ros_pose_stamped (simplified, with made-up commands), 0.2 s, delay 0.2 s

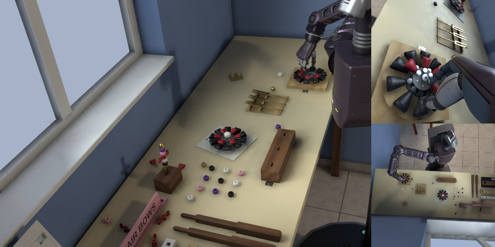R 106 -551 49, -13 -12 -99, 75 64 -17, 18, tips 12 15 105, 13 56 103, 5 37 62, -8 34 55, -18 33 50. Base. Camera 414 1237 1021, 12 -82 -55, -99 -5 -13
pose: {position: {x: 0.1056, y: -0.5514, z: 0.0491}, orientation: {x: -0.416, y: -0.905, z: 0.080, w: 0.032}}
gripper: {position: 0.0183}
thumb: {thumb_x: 0.0125, thumb_y: 0.0155, thumb_z: 0.1048}
index: {index_x: 0.0130, index_y: 0.0562, index_z: 0.1034}
middle: {middle_x: 0.0049, middle_y: 0.0367, middle_z: 0.0618}
ring: {ring_x: -0.0085, ring_y: 0.0342, ring_z: 0.0552}
little: {little_x: -0.0181, little_y: 0.0333, little_z: 0.0498}
base: {forward: 0.0000, left: 0.0000, turn_left: 0.000}

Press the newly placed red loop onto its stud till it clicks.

pose: {position: {x: 0.1037, y: -0.5579, z: 0.0627}, orientation: {x: -0.416, y: -0.905, z: 0.084, w: 0.036}}
gripper: {position: 0.0282}
thumb: {thumb_x: 0.0125, thumb_y: 0.0148, thumb_z: 0.1047}
index: {index_x: 0.0120, index_y: 0.0750, index_z: 0.1068}
middle: {middle_x: 0.0049, middle_y: 0.0368, middle_z: 0.0620}
ring: {ring_x: -0.0085, ring_y: 0.0342, ring_z: 0.0553}
little: {little_x: -0.0177, little_y: 0.0333, little_z: 0.0492}
base: {forward: -0.0001, left: 0.0000, turn_left: -0.001}
